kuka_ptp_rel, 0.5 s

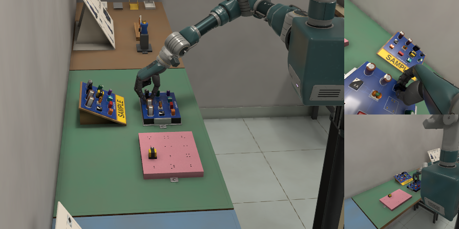R joints 97 75 -121 104 -122 35 -135, 535 -343 49, 0 0 -100, 100 5 0, 11, tips 14 33 124, 23 60 125, 6 60 124, -10 43 56, -22 42 51. Torso joints 671. Base. Camera 575 1558 954, -6 -89 -46, -100 6 3

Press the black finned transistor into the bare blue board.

PTP_REL {A1 0.83, A2 0.66, A3 0.38, A4 0.87, A5 0.64, A6 1.08, A7 -0.70}
GRIP(17.1)
SET_thumb({thumb_x -0.9, thumb_y -8.5, thumb_z 1.8})
SET_index({index_x 0.3, index_y 5.5, index_z 0.8})
SET_middle({middle_x 0.1, middle_y 5.4, middle_z 0.8})
